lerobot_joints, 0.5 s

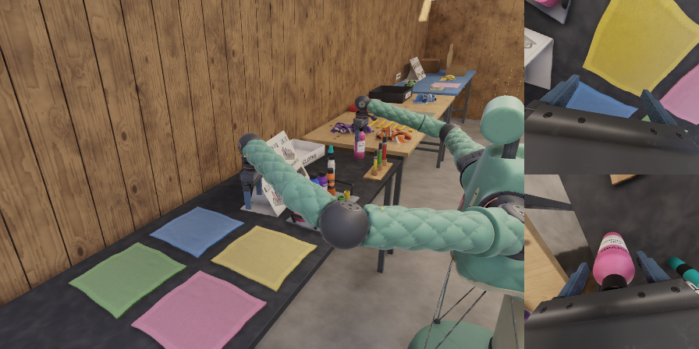R joints -28 86 47 92 87 -108 18, 571 -828 128, 0 0 -100, 32 95 0, 85. L joints 106 35 -93 82 102 -97 48, 888 175 183, 0 0 -100, 0 100 0, 110. Torso joints 454. Base. Camera 464 1257 774, 31 -87 -39, -95 -32 -5
{"right_j1.pos": -28.1, "right_j2.pos": 86.3, "right_j3.pos": 46.8, "right_j4.pos": 92.3, "right_j5.pos": 87.2, "right_j6.pos": -108.3, "right_j7.pos": 18.3, "right_grip.pos": 77, "left_j1.pos": 105.7, "left_j2.pos": 34.7, "left_j3.pos": -93.4, "left_j4.pos": 82.0, "left_j5.pos": 101.8, "left_j6.pos": -97.0, "left_j7.pos": 47.7, "left_grip.pos": 100, "t1.pos": 453.8, "forward.pos": 0.0, "left.pos": 0.0, "turn_left.pos": 0.0}

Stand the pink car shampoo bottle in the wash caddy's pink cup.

{"right_j1.pos": -28.0, "right_j2.pos": 86.2, "right_j3.pos": 46.8, "right_j4.pos": 92.4, "right_j5.pos": 87.1, "right_j6.pos": -108.0, "right_j7.pos": 18.3, "right_grip.pos": 62, "left_j1.pos": 105.7, "left_j2.pos": 34.7, "left_j3.pos": -93.4, "left_j4.pos": 82.0, "left_j5.pos": 101.8, "left_j6.pos": -97.0, "left_j7.pos": 47.7, "left_grip.pos": 100, "t1.pos": 453.8, "forward.pos": 0.0, "left.pos": 0.0, "turn_left.pos": 0.0}
